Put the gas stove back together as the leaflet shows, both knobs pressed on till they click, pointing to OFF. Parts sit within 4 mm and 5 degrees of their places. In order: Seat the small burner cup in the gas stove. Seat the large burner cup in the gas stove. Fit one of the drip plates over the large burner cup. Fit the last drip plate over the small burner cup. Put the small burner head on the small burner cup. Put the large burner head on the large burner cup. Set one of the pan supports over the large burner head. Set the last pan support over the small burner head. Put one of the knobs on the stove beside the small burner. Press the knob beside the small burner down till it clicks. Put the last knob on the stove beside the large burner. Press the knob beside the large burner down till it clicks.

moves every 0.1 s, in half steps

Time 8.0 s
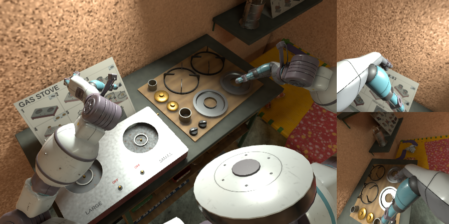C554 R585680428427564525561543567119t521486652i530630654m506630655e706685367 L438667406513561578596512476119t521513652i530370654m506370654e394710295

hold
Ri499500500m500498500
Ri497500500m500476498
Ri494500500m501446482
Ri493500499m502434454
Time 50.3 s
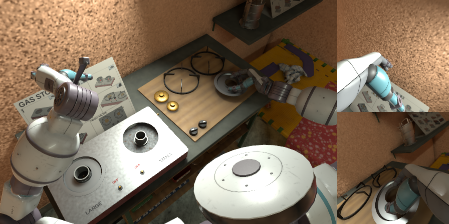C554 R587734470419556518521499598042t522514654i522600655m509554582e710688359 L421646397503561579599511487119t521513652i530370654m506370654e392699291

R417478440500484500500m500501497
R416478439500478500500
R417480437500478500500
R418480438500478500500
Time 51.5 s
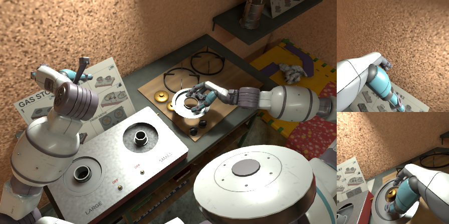C554 R531722428420556480475499597043t522515654i522600655m509556578e693692384 L421646397503561579599511487119t521513652i530370654m506370654e392699291

R415482439499480502500e442500561
R415484439500480500500e438498560 Le497496493
R415484439500478500500
R415484439500478500500
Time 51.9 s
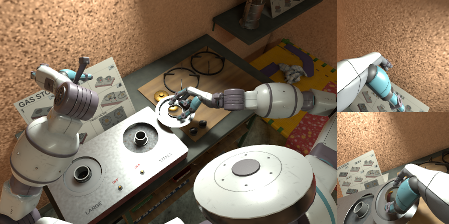C554 R513718414424556468460499592043t522515654i522600655m509556578e679693398 L421646397503561579599511488119t521513652i530370654m506370654e391698291

R416486439500478500500
R414488438500480500500e413498558
R414492438499482502500t503515499e411498555
R414494438499484502500e408504551
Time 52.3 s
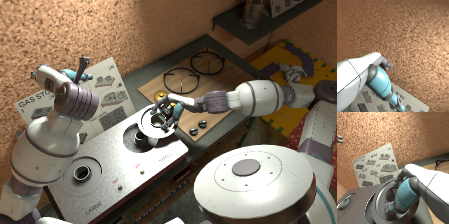C554 R496716402429556458448499586043t522515654i522600655m509556578e661693411 L421647397503561579599511487119t521513652i530370654m506370654e391698291

R420502440500488500500e407516545
R428510445500494500500e413524537
R454524464e444530521
R482530484
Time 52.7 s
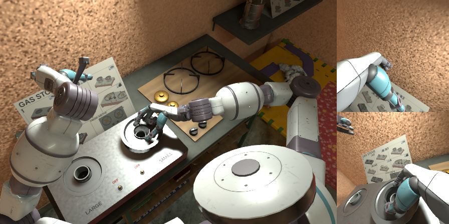C554 R479718388432556452442499581043t524515654i522600655m509556578e643697419 L421647397503561579599511488119t521513652i530370654m506370654e391698291

R498522496
hold
hold
R500500500500498500500
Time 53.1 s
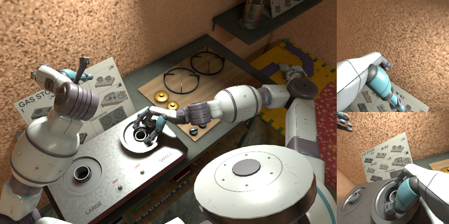C554 R478721388432556452442499581043t524514654i522600655m509556578e643700419 L421646397503561579599511487119t521513652i530370654m506370654e391698291

hold
Rt500515498
hold
R498502503502500501500
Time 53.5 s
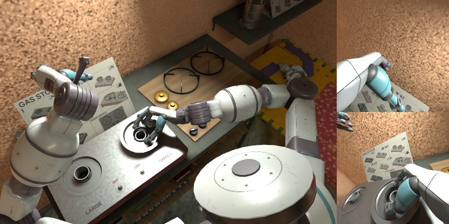C554 R478721388433556452441499581043t524515653i521600655m509556578e643699419 L421646397503561579599511487119t521513652i530370654m506370654e391698291

R495504504
R496508502502500501500
R500510500
R501510498
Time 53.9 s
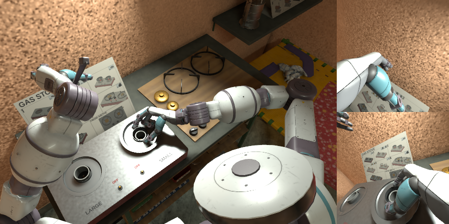C554 R478723389432556452441498581043t523515653i521600655m509556578e642701419 L421647397503561579599511487119t521513652i530370654m506370654e391698291

R500510500
R500512500
R500512500
R500510500
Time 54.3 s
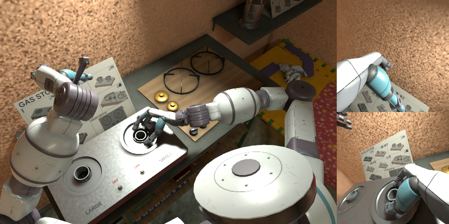C554 R478725389432556452441498581043t523515653i521600655m509556578e642703418 L421647397503561579599511487119t521513652i530370654m506370654e391698291

R500510500
R500510500
R500510500
R501508498
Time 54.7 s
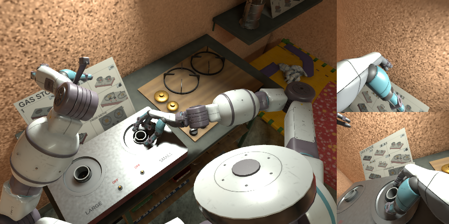C554 R478728389432556452441498581043t523515653i521600655m509556578e642705418 L421646397503561579599511487119t521513652i530370654m506370654e391698291

R501506498
R502504501
R502506501
R500508500
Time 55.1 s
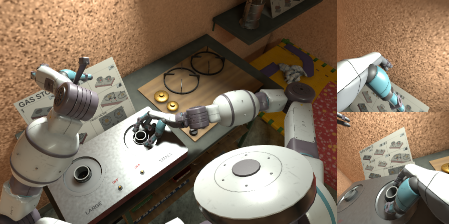C554 R478728388432556452441498581043t524515653i522600655m509556578e643706418 L421646396503561579599511487119t521513652i530370654m506370654e391698291

R500498500
hold
hold
R500500500
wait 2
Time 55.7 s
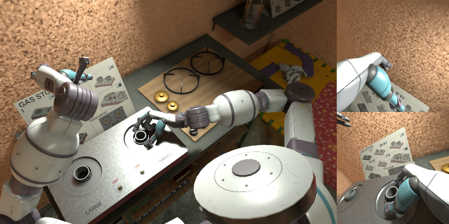C554 R478728389432556452441498581044t524514653i522601655m509556578e643705418 L421647397503561579599511487119t521513652i530370654m506370654e391698291

Rt500509499i501491499
R500498500t500501500i500498500
Rt500499500i500501500
hold
R500494500t501500500i500501500
R500488500t500499500i500501500
R500476500t500496500i500504500
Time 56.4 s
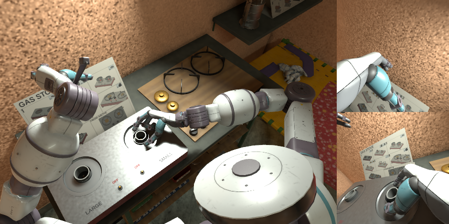C554 R478727389432556452441498581046t524513653i521602655m509556578e642705418 L421646397503561579599511487119t521513652i530370654m506370654e391698291

R503462502500502500500t499494500i500506500m500499506
R515454517500504500500t498495500m500499507
R533456533501510498500t498498500m500500507
R553472550502518497500m500500507e553470479
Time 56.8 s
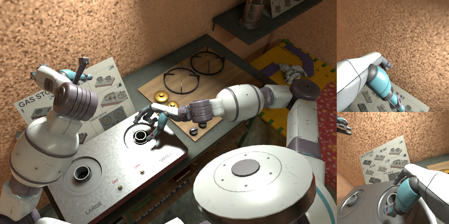C554 R481718392430556455445498583054t522508653i521608655m509555585e646699417 L421647397503561579599511487119t521513652i530370654m506370654e391698291

R566490561502526494500m500500507e567480474
R570504566502532494500m500499505e564494470
R570512568502534494500m500499503e558502468
R569518567502532494500e558502468
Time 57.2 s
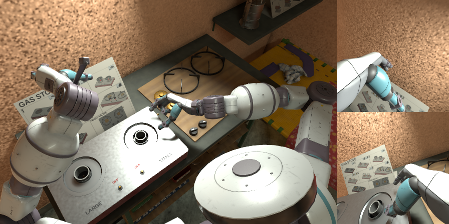C554 R496718407425560472464499593053t521508653i521608655m509554592e661697411 L421646397503561579599511487119t521513652i530370654m506370654e391698291

R567522566502532494500m500500501e550502470
R567522566502534494500e546502472
R567524566503534492500e535502475
R564526567501532491500e528502478
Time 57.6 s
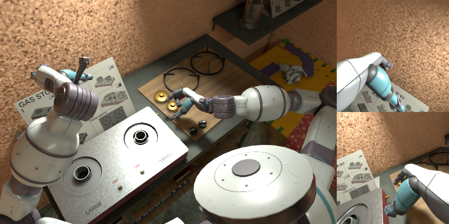C554 R509722420423562489485499599053t521508653i521608655m509554593e671697404 L421647397503561579599511487119t521513652i530370654m506370654e391698291

R561530568500532493500e529500481
R556536564499526494500
R545536560500516496500
R520536539501508498500
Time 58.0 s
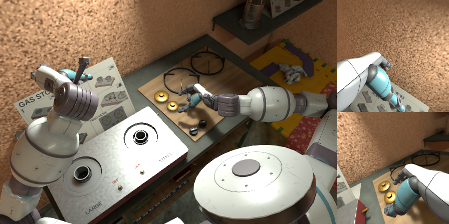C554 R523730437425566505506500600053t521508653i521608655m509554593e677698400 L421646397503561579599511487119t521513652i530370654m506370654e391698291

R498532515
R491520504
hold
hold
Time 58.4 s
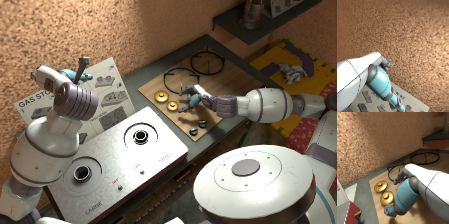C554 R523734439425566506508499600053t521508653i521608655m509554593e676700400 L421647397503561579599511487119t521513652i530370654m506370654e391698291

hold
hold
R487506501t500502500i500499500
R473512502t500506500i500495500
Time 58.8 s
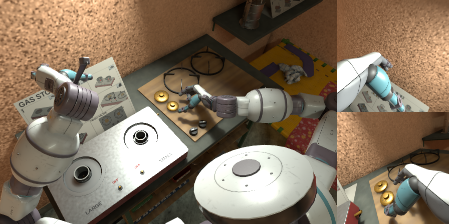C554 R523734439425566506508499600053t521508653i521608655m509554593e675701401 L421646397503561579599511487119t521513652i530370654m506370654e391698291

R461522501
R456530503i500495500
R470532502t500503500i500497500m500500499
R488528500t500501500i500499500m499500500
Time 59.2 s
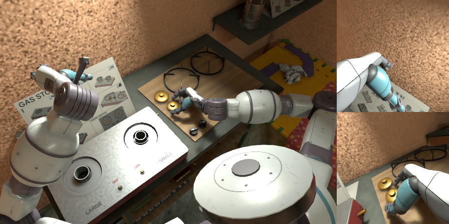C554 R514741440425566506507499600044t521514653i521602655m509554593e667705406 L421647397503561579599511487119t521513652i530370654m506370654e391698291

R498514499t500502500i500497500m500500499
Rt499500500i500500499m500500501
Rt499500500i500501500
hold
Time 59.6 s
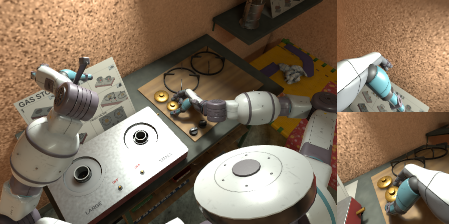C554 R514742440425566506508499600043t522515653i521602654m508554593e667706406 L421646397503561579599511487119t521513652i530370654m506370654e391698291

R500502500498500499500t499501500i500497500
R499502502t499505500i500495500e498492503
Ri500495500
R499504502i500495500
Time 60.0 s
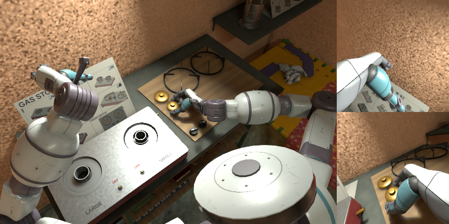C554 R514742440425566506508500600038t522518653i522598655m508554593e667705406 L421646396503561579599511487119t521513652i530370654m506370654e391699291

Rt499504500i500495500
Rt499504500
Rt499504500i500495500
Rt499502500i500498500m500500499
Rt499507499i500493499m500500497
R500500500t500512498i501488498m500499496
R498484499t500513498i501487498m500500496
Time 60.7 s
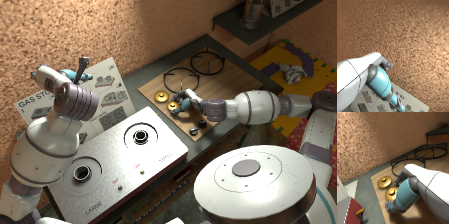C554 R514742440425566506508500600034t522520653i522595654m508554591e667705406 L421646397503561579599511487119t521513652i530370654m506370654e391699291

R496462495t500513498i501487498m500500496
R483438478501496498500m500500496
R469428459501490498500m500500496
R457432442500482500500m500500496e475470520
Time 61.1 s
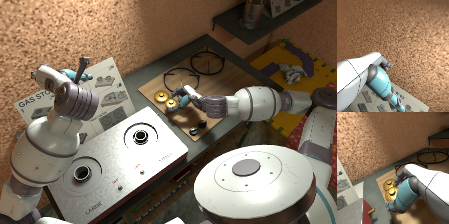C554 R511733436426567504506500600033t522521653i521595654m508554586e664701408 L421646397503561579599511487119t521513652i530370654m506370654e391698291

R447442431500476500500e469470523
R444454424500472500500m500500496e462478523
R442462420500472500500e456484524
R442466420500472500500e453486525
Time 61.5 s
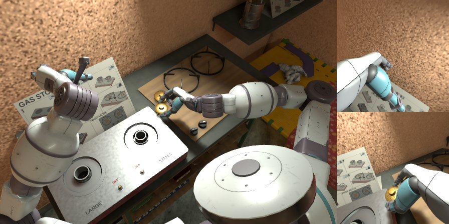C554 R498720418426567489485499599034t522521653i521595654m508554581e656696413 L421647397503561579599511487119t521513652i530370654m506370654e391698291

R441468417497470501500m500501498e449486524
R439476416497470501500e443488526
R439482416500472500500e436490526
R442492420500478500500e432498525
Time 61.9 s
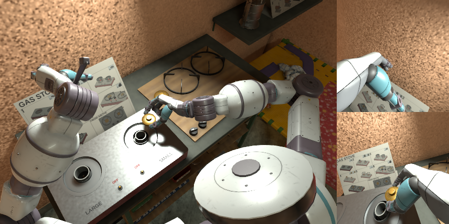C554 R485715399431567474464500593034t522521653i521595654m508555579e643694419 L421647397503561579599511487119t521513652i530370654m506370654e391698291

R449506427499484502500e435506520
R468524454499490502500
R487530483
R499522497
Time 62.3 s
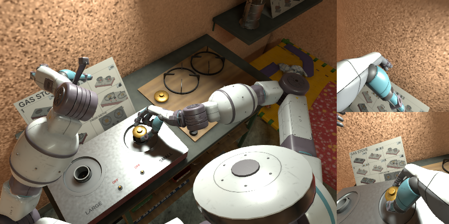C554 R477719388433567468457500590034t522521653i521595654m508555579e633697422 L421647397503561579599511487119t521513652i530370654m506370654e391698291

hold
hold
hold
hold
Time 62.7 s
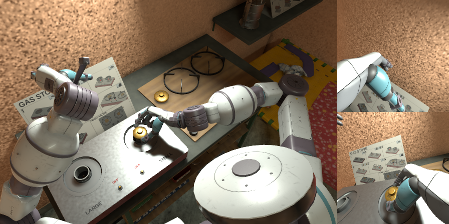C554 R477720388433567468457500590034t522521653i521595654m508555579e633697422 L421646397503561579599511487119t521513652i530370654m506370654e391698291

R503504499
R506508499
R504510500
R502510501
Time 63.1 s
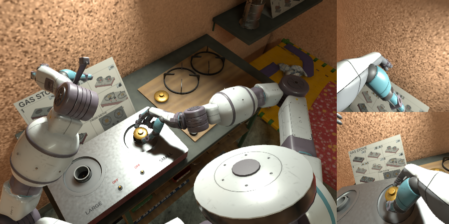C554 R478721388433567468457500590034t522521653i521595654m508555579e634698422 L421647397503561579599511487119t521513652i530370654m506370654e391698291

R500512500
R500510500
R500508500
R500506500
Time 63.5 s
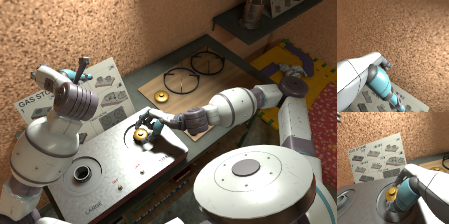C554 R478724388433567468457500590034t522521653i521595654m508555579e634700421 L421647397503561579599511487119t521513652i530370654m506370654e391698291

R500506500
R500506500
R500500500
hold
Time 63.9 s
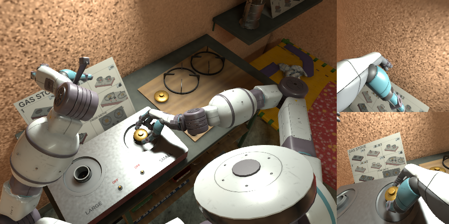C554 R478724388432566468457500590034t522521653i521595654m508555579e634701421 L421646397503561579599511487119t521513652i530370654m506370654e391698291

R500500500
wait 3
Rm500501499
Rt500506500i500494500
R500498500t500499500i500501500m500499500
Rm500499501
